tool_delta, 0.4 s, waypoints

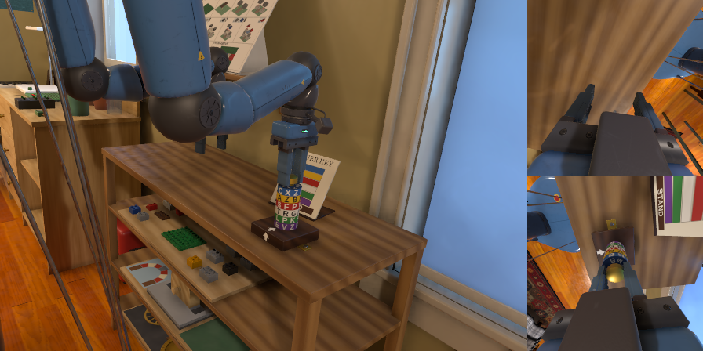R 78 261 805, 0 100 0, 74 0 67, 31. L -123 268 1050, 0 100 0, -59 0 -80, 72. Base. Camera 399, 2 31 95, 100 -8 0

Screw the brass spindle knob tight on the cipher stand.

R501501499500500604470 L500500500500500500500 B500500500
